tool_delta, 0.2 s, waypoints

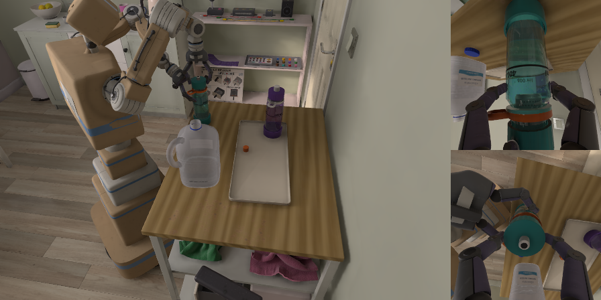R -133 629 1181, 0 100 0, 100 0 -1, 60, tips 0 -41 146, 0 36 146. L -139 702 1181, 70 55 -45, 55 -1 84, 65, tips 0 45 146, 0 -37 146. Base. Camera 847, -2 66 75, 100 3 0

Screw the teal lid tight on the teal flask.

R500501500500500523484t500533491i500452479 L500500500500500500485t500463491i500552476 B500500500
